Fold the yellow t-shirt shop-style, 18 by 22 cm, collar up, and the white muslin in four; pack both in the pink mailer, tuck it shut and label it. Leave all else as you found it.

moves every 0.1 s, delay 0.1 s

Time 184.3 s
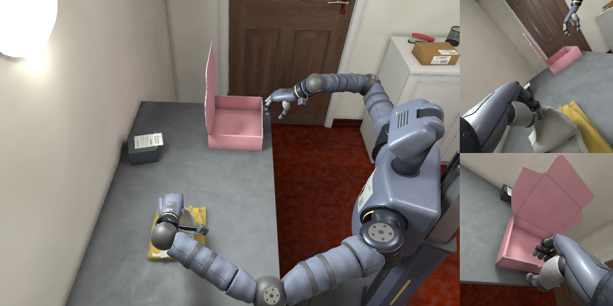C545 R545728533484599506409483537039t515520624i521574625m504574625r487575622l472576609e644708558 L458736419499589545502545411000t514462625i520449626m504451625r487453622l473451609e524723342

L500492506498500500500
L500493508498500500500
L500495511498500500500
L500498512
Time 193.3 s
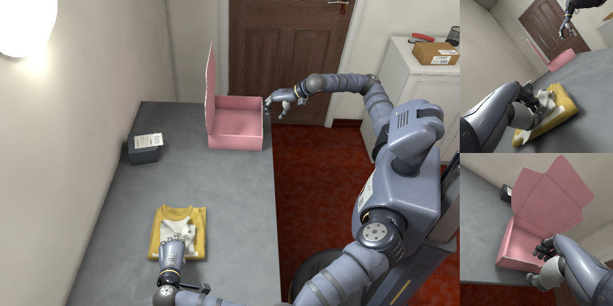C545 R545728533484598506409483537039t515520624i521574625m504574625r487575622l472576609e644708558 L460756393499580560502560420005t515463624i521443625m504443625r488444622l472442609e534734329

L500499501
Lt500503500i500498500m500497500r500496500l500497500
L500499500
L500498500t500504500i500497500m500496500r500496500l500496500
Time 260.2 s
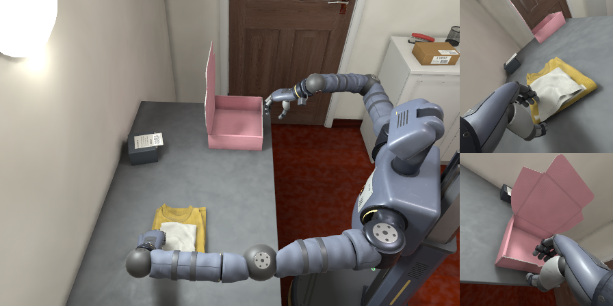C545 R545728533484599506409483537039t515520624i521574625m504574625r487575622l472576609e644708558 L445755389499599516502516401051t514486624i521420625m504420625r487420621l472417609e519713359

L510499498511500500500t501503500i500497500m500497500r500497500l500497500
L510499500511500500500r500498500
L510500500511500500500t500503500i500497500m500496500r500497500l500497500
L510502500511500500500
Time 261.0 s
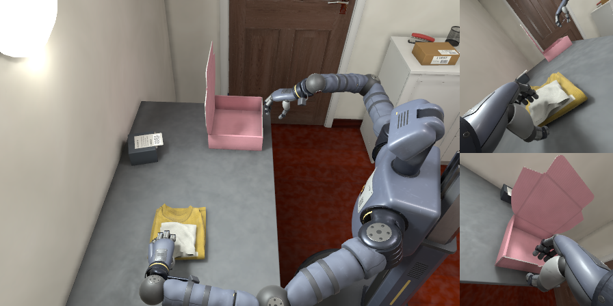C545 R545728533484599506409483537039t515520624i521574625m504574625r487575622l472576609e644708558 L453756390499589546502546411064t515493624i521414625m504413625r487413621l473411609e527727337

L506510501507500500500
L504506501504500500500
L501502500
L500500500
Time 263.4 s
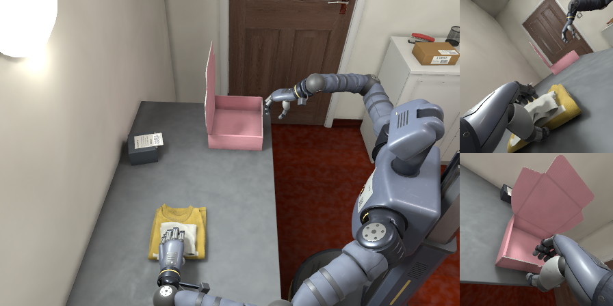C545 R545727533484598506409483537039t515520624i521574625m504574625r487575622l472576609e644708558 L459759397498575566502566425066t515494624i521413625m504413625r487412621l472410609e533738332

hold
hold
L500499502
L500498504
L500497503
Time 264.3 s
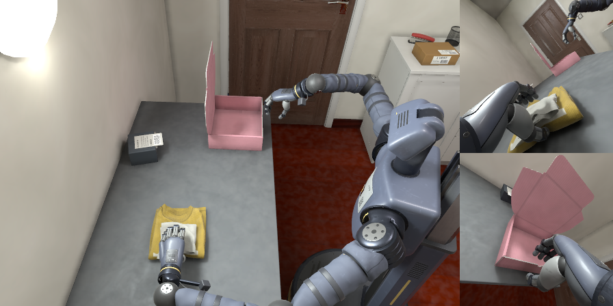C545 R545728533484599506409483537039t515520624i521574625m504574625r487575622l472576609e644708558 L459756399498575567502567425066t515494624i521413625m504412625r487412621l472410609e533738332

L500494502501500500500
L500494502502500500500
L500494502
L500495502501500500500
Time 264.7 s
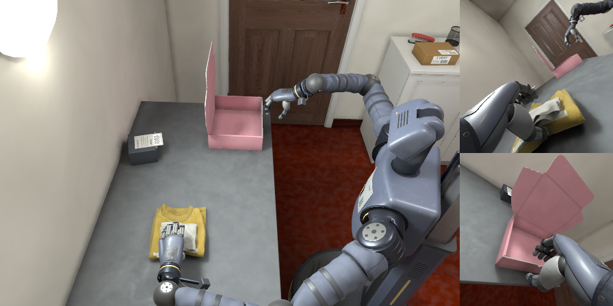C545 R545728533484599506409483537039t515520624i521574625m504574625r487575622l472576609e644708558 L459753399498573569502569427067t515494624i521413625m504412625r487412621l472410609e533737332

L500495502502500500500
hold
hold
hold
R497500487501497501500t500499500i500501500m500501500l500501500 L501499501
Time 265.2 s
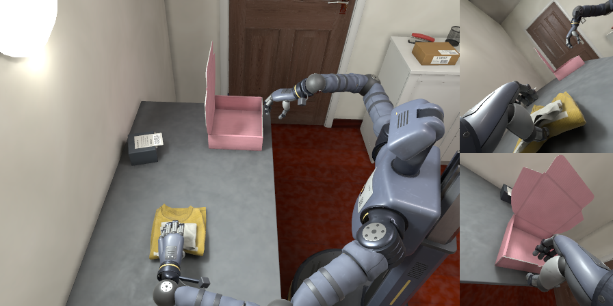C545 R545728533484598506409483537039t515520624i521574625m504574625r487575622l472576609e644708558 L459752400498572570502570428067t515494624i521413625m504412625r487412621l472410609e533738332

R494500473501495503500r500501500 Li500499500r500499500l500499500
R492501466501494504500i500501500 L500499500
R492501466501494504500t500498500i500501500m500501500r500502500l501502500 Lm500499500
R492501465501493504500i500501500r500501500e481499498 L500498501
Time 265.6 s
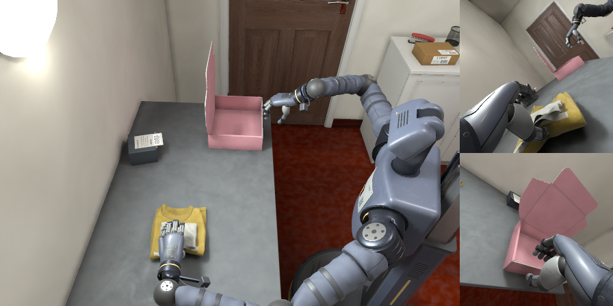C545 R543728523480598507407479531041t514519624i521575625m504575625r487575622l472577609e639709557 L459752400498572570502570428067t515494624i521412625m504412625r487412621l472409609e533738332

R491501465501493504500i500502500m500502500r500501500e480497498 L500498501t500501500i500499500r500499500
R489502464501493505500i500501500l500501500
R489503462501494505500t501499500i500501500r500501500 L500499500501500500500m500499500l500499500
R489503462501494505500 L500499501
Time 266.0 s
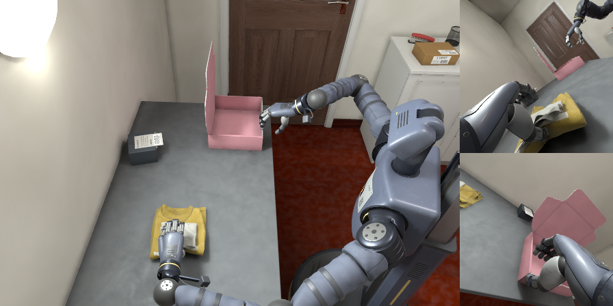C545 R538728508473596506406472521044t514517624i521576625m504577625r487577622l473579609e630708556 L459751400498572570502570428069t514495624i521411625m504412625r487411621l472410609e533737332

R488503462501493505500t500498500i500501500m500501500r500502500l500501500 L500498501t501501500i500499500r500499500
R487503461501493505500t500499500r500501500 Ll500499500
R487504460500494505500t500499500i500502500m500501500r500501500l500502500 L500498501m500499500
R486505460500494505500t500499500r500501500e467503487
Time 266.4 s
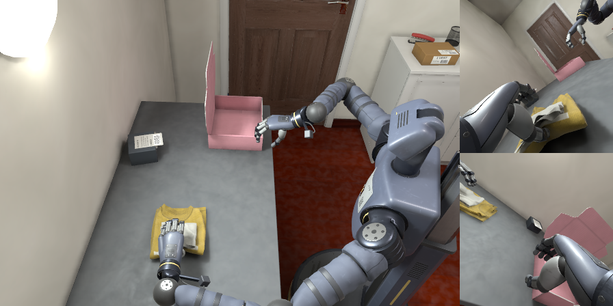C545 R533729490465594504407465511046t515516624i521577625m504578625r487578621l473580609e616710553 L459750401498571570502570429070t515496624i521411625m504411625r487410621l472409608e533737332

R485504460500494506500m500501500 L500499501t500501500i500499500m500499500r500499500l500499500
R485504461500495506500t500499500r500501500 L500498501
R485505461500496506500t500498500i500501500m500502500r500501500l500501500 L500498501501500500500m500499500l500498499
R485505460500496506500r500501500 L501498501
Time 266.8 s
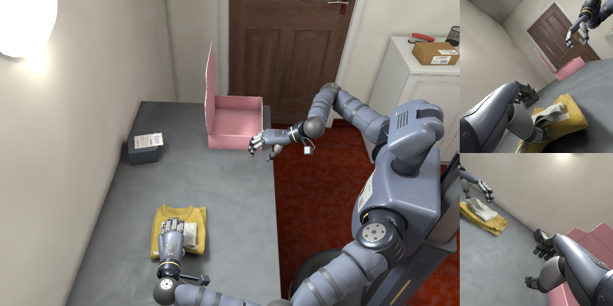C545 R526731473458591501410457503048t515515624i521579625m504579625r487579621l473581609e601713545 L459750401498571570502570429072t515497624i521410625m504410625r487409621l472408608e533737332

R484505459500496506500i500501500r500502500l500501500e467507474 Li500499500m500499500r500499500
R483505457500496506500r500501500e468505471 L500498500e500497499
R482505455500495506500t500499500i500501500r500501500l500501500e469507468 Lt500501500i500499500m500499500r500499500
R482507454500496506500e470509465 L500498500
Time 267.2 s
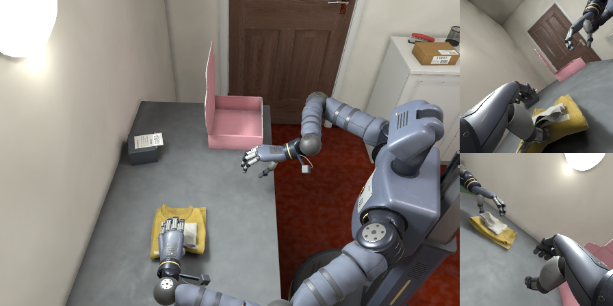C545 R519734454450586499414450498051t515514624i521579625m503580625r487581621l473582609e586716534 L459749402498570571502571430073t515497624i521409625m504409625r487409621l472407608e533737332

R481508454500496506500t500499500i500501500m501501500r500501500l500501500e472508463 L500500501i500499500m500499500r500499500
R480508454499496506500e475508462 L500499501
R480508455499496506500t500499500i500501500m500501500r500501500l500501500e479510463 L500498501501500500500t500501500i500499500m500499500r500499500
R480509457499497506500e482511464 L500498501
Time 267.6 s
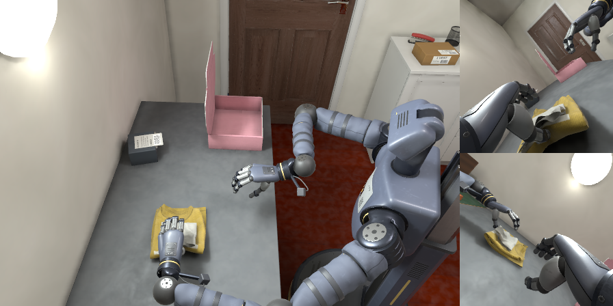C545 R510737434443582495419442493053t515513624i521580625m504581625r487581621l472583609e574719518 L459749402498570571502571430075t515498624i521408625m504408625r487408621l472407608e533737332

R480510459499497506500t500499500i500501500m500501500r500501500e485510465 L501499501i500499500m500499500r500499500l500499500
R479511463499497506500e488511466 L500499501
R479511467499497507500t500499500i500502500m500501500r500501500l500501500e491511469 L500498501t500501500m500499500l500498499
R480513471499498507500m500501500e494511474
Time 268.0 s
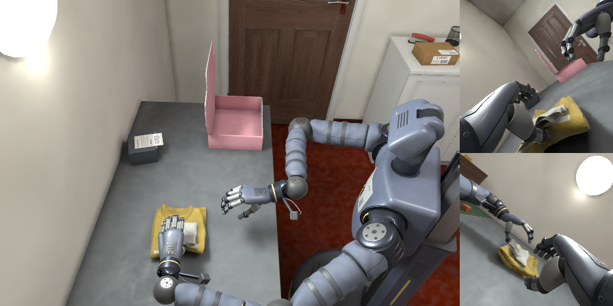C545 R501741415436576491424436490054t515512624i521581625m504582625r487582621l472584609e567724502 L459748402498570572502572430077t515499624i521407625m504407625r487407621l472406607e533737332

R480513475499498506500t500499500m500501500r500501500l500501500 L501498501i500499500r500499500
R480513480499499506500m500501500
R480514485499499507500t500498500m500501500r500502500l500501500e502525480 L500499501m500499500
R481515490498499507500m500501500e504527484
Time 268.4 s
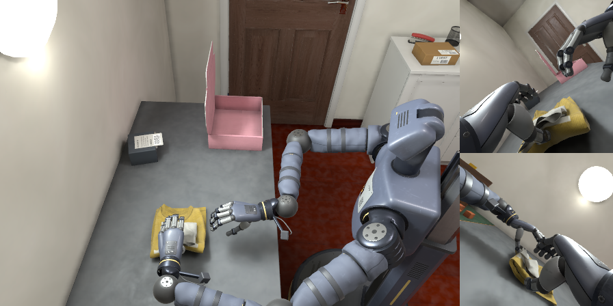C545 R492746403429570489431429489056t515511624i521583625m504583625r487583621l472585609e565729490 L459748402498570572502572430078t515500624i521407625m504407625r487406621l473408608e533737332

R481517495498500507500i500501500m500502500l500501500e504521486 L500498502i500499500r500499500
R480521498499500507500m500501500e507525487
R481524499499500507500e509527486 L501499501501500501500
R489516500
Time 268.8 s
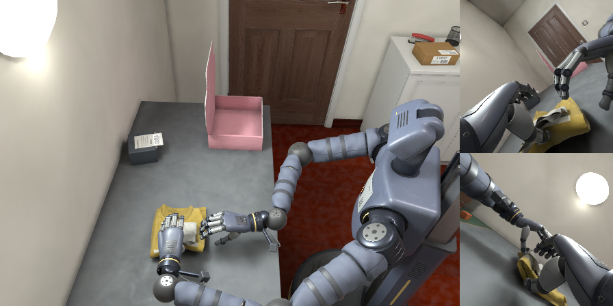C545 R483754400423562487439422490059t515510624i521583625m504584625r487584621l472587609e567740484 L459747403498570572502572430079t515500624i521406625m504406625r487405621l473408608e532737332

R497505500 L500499500500500500500
L500499500
hold
hold
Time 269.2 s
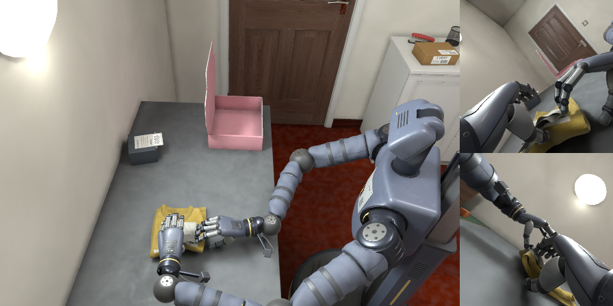C545 R480758400420559487442419490059t515510624i522584625m504584625r487584621l472587609e569744481 L459747403498569572501572431079t515500624i521406625m504406625r487405621l473408608e533737332

R498500497500500501500t500499500i499502500m500501500r500501500l500501500
R497500495t500497500i499503500m500503500r500503500l500502500
R497500494
R495500494500500501500t500497500i500502500l501502500
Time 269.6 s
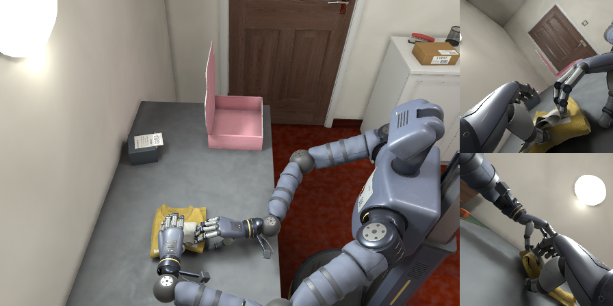C545 R479758399420559487442419490061t515509624i521585625m504585625r487586621l472588609e569744480 L459747403498569572501572431079t515500624i521406625m504406625r487405621l473408608e533737333

R495500494m500501500
R494500496500500501500i500501500m500501500r500501500
R492500497t501498500
R491500497499500501500t501497500i500501500m500501500r500501500l499502499
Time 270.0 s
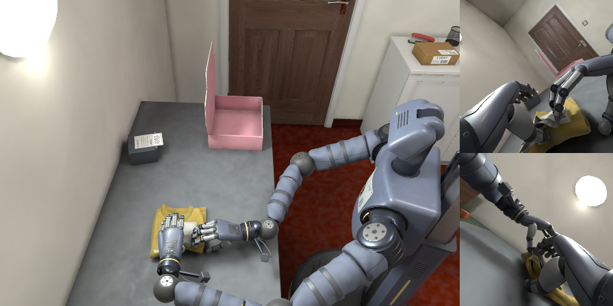C545 R477758396419558487443418490065t514507624i521587625m504587625r487587621l473588609e568744476 L459747403498569572501572431079t515500624i521406625m504406625r487405621l473408608e532737333

R491500498
R492500499500500501500
R494499499t500497500
R495497500500500501500i500499500m500499500
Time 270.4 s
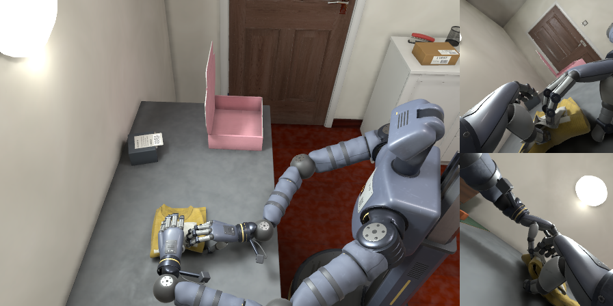C545 R473757395419557486444418491066t515507624i521588625m504588625r487588621l473587610e568743473 L459747403498569572501572431079t515500624i521406625m504406625r487405621l473408608e533737333

R497495501t500498500
R499493502m500499500r500497500l499501499 Li500501500r500501500
R500493501t500506500i500497500m500499500r500494500l499497499 L500499497
R500496501t500503500i500499500m500499500r500499500l500502499 L500500494t500499500m500501500l499498499
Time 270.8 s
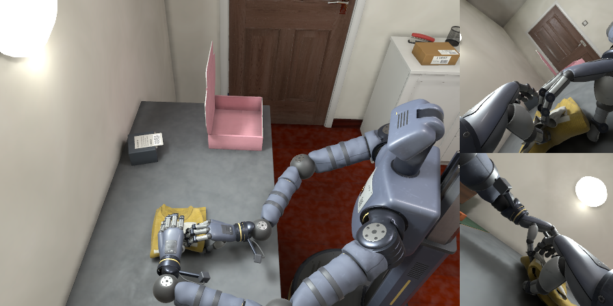C545 R472756395418556486445417491068t515504624i521587625m504587625r487588621l473586610e568742473 L459747403498569572501572431079t515500624i521406625m504406625r487405621l473408608e533737333

R501497501500500501500t500505500i500496500m500498500r500495500l500498499 L499501492
R501497502t500499500i500499500m500499500r500501500l500503499 L499502491t500497500r500503500l499499500
R500497502500500501500t500501500i501500500m500499500r500501500l500502500 L498502491501500500500t500498500i500502500m500502500r500502500l499497499
R500496502i500499500r500501500l500501500 L498502492t500498500i500501500m500501500r500503500l500498499
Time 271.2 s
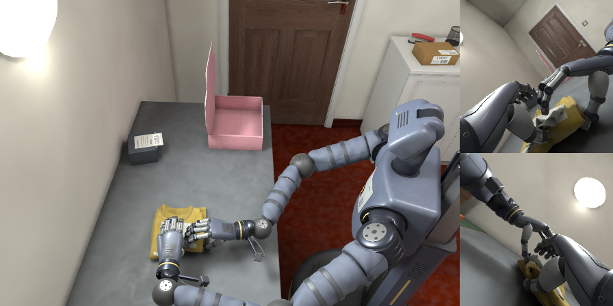C545 R472754396418555486445417491061t515509625i521584625m504586625r487583621l473585609e568742473 L459748400498569572501572431077t515499624i521407625m504407625r487407621l473409609e533737332

R501496502500500501500i500501500m500499500r500501500l500501500e498496502 L498503492501500500500i500502500m500502500r500501500
R501496502i500499500r501498500l500497500 L498504493501500500500
R500496502499500501500t500505500i500497500m500498500r500494500l500494500 L497505494501500500500
R500496502t499500500i500499500m500499500r500499500l500498500 L496506496501501500500i500501500m500501500l499497499
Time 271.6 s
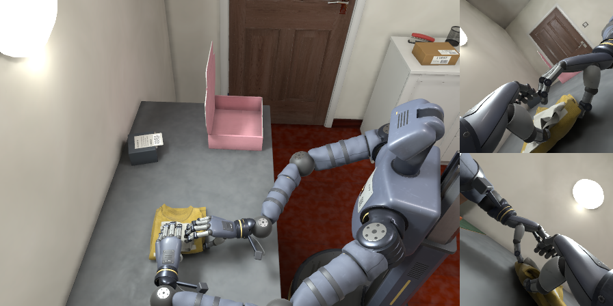C545 R472752397417554486447416491061t515509625i521584625m504585625r487585621l473587609e567741475 L458749396498568573502573432074t515498624i521409625m504409625r487409621l473410609e533737332

R501497502500500501500t500505500i500497500m500498500r500496500l500496500 L496506496501500500500
R501497502t500499500i500501500m500499500r500503500l500504500 L497506497
Rl500503500
hold
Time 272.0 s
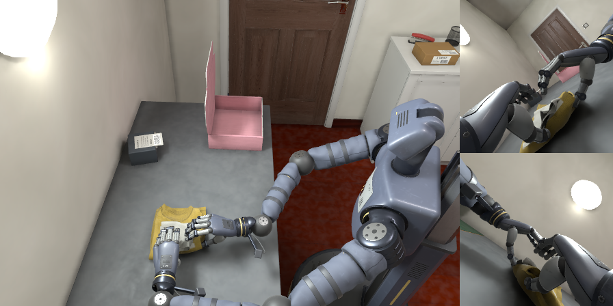C545 R472751397416553486448415491056t515512625i521582625m504583625r487581622l473582610e567741475 L456752394498567574501574433073t515497624i521409625m504409625r487409621l473410609e531737335

L500500500
hold
Rt500501500i500499500r500497500l500497500 Lt500497500i500501500r500501500l500499500
R500499500t500506500i500497500m500498500r500494500l500494500 L500502497501500500500t500498500m500501500
R500498501t500503500m500497500r500498500l500498500 L500504494502500500500t500498500r500502500l499500500
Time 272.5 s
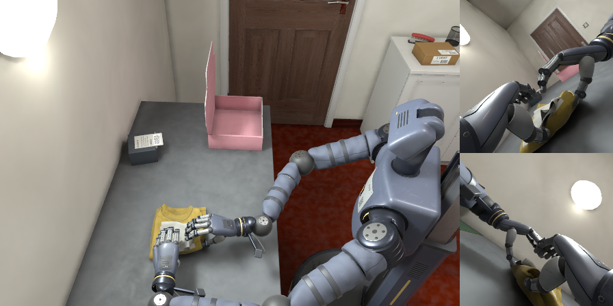C545 R472751397416553486448415491058t515510625i521583625m504583625r487582621l473584609e567740476 L456752394498567574501574433071t515496624i521410625m504410625r487409621l473409609e531737335

R500498501500500501500t500505500i500497500m500498500r500496500l500496500 L500505494502500500500t500494500i500503500m500502500l500501500
R499498501t500501500m500497500r501500500l500501500 L499505494502500500500t500498500m500503500r500503500l500502501
R499498501500500501500t500505499i500497500m500498499r500496500l500496500 L500505496502500500500t500494500i500503500m500502500
R500497501499500501500t500501500i500498500m500497500r500499500l500500499 L500506497502500500500t500500501i500502500m500503500r500503500l500502500
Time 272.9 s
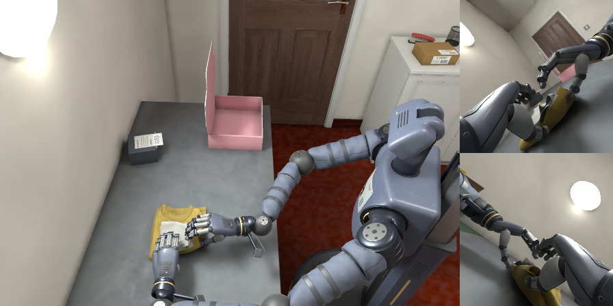C545 R471750398416552486448415491050t515515625i521579625m504580625r488579622l472581610e567740476 L456754391498564577502577436065t515492624i521413625m504412625r487412621l473410609e531738336

R500497501499500501500t500505500i500497500r500495500l500495500 L500507499502500500500l500502500e498507507
R499498501500500501500t500501500m500498500r500499500l500501500 L500507501503500500500t500501500i500502500m500503500r500502500l500502500e499508508
R499498501500500501500t500505500i500497500r500496500l500496500 L501508504503500500500t500494499i500502500m500501500e499507507
R499497501500500501500t500499500i500499500m500499500r500502500l500501500 L501507505502500500500t500499499i500502500m500502500r500502500l500501500
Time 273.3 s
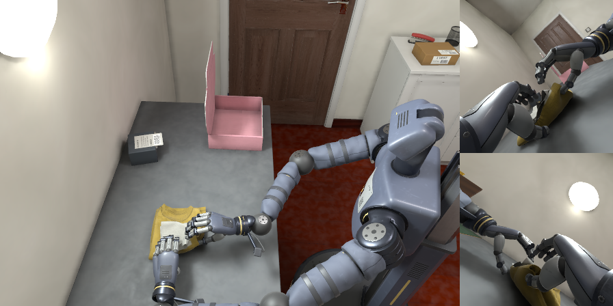C545 R471749398415551486450414492044t515518624i521576625m504577625r488575622l472578609e567740476 L456757391498561579502579439062t515491625i521415625m504415625r487414621l473413609e531740339

R500498501i500501500l500501500 L501503507t500498500i500503500m500502500r500501500
Ri500501500 L501500507t500502500i500501500r500501500
L500500508
L500500509
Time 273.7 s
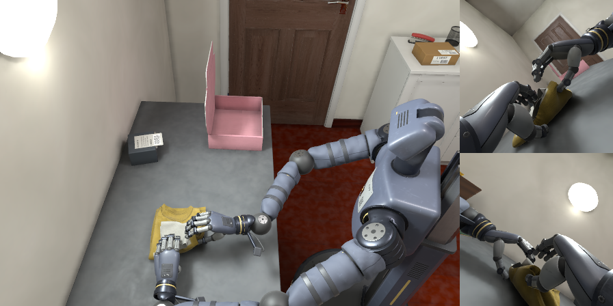C545 R471748398415550486450414492044t515517624i521576625m504577625r488577622l472578609e567740476 L456758394498560580501580440058t515489624i521417625m504417625r487416621l473414609e531742340

L500500509
L500500508
L499500508
L498499508m500499500
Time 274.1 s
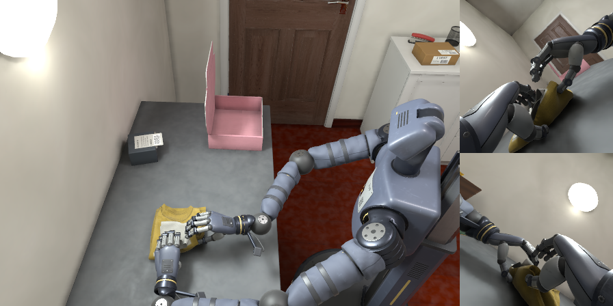C545 R471748398415550486450414492044t515517624i521576625m504577625r488577622l472578609e567740476 L456759398498560580501580440058t515490624i521417625m504417625r487416621l473414609e531743341

L497499507
L497499507i500499500r500499500
L498499507
L498499506
